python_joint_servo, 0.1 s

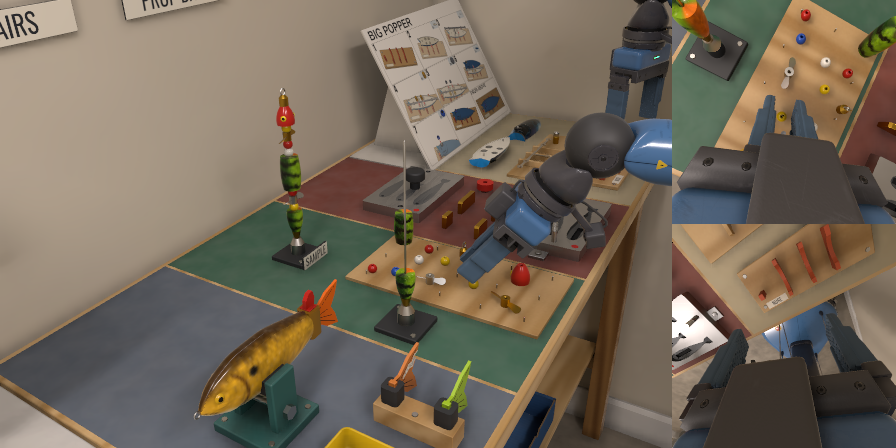R joints -31 23 88 0 -110 31, 496 32 121, 0 0 -100, 0 -100 0, 94. L joints 40 -7 102 3 -57 -5, 428 501 43, 49 37 -79, 60 -80 0, 22. Torso joints 787. Base. Camera -66 1063 489, 73 -51 -46, -59 -80 -6
right.servo_j([-0.537, 0.394, 1.529, 0.000, -1.923, 0.537])
right.gripper.move(0.094)
left.servo_j([0.706, -0.119, 1.782, 0.046, -1.002, -0.081])
left.gripper.move(0.022)
torso.move(0.787)
base.move(0.000, 0.000, 0.000)

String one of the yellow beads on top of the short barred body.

right.servo_j([-0.537, 0.394, 1.527, 0.000, -1.922, 0.537])
left.servo_j([0.703, -0.118, 1.735, 0.048, -0.955, -0.081])
